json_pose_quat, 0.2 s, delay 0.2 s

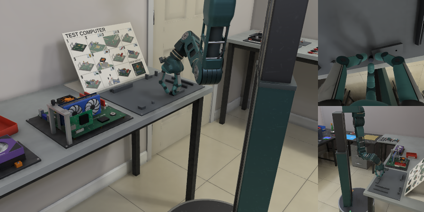R 273 -260 30, 0 0 -100, -95 -31 0, 23, tips 0 -20 152, 17 10 153, -17 10 153. Base. Camera 17 1042 579, 21 -88 -43, -97 -25 2
{"arm": {"position": [0.273, -0.260, 0.030], "rotation": [0.001, -0.809, 0.588, 0.001], "gripper": 0.023, "thumb": [0.000, -0.020, 0.152], "index": [0.017, 0.010, 0.153], "middle": [-0.017, 0.010, 0.153]}, "base": [0.000, 0.000, 0.000]}

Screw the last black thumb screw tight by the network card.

{"arm": {"position": [0.274, -0.260, 0.029], "rotation": [0.000, -0.809, 0.588, 0.001], "gripper": 0.012, "thumb": [0.000, -0.015, 0.152], "index": [0.012, 0.007, 0.153], "middle": [-0.012, 0.007, 0.153]}}
